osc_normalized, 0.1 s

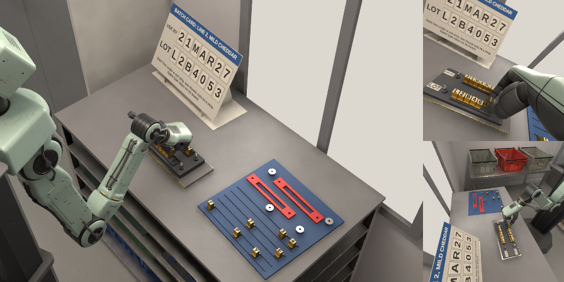R 553 -105 879, 8 17 -98, 87 -49 -1, 1, tips 20 42 148, 22 70 150, 8 54 76, -14 51 67. Camera -517 -743 2249, 62 28 -73, 42 -91 0

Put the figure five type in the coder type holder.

[-0.001, 0.005, -0.039, -0.013, -0.006, 0.000, 1.00, 0.000, 0.000, 0.000, 0.000, 0.000, 0.000, 0.000, 0.000, 0.000, 0.000, 0.000, 0.000]
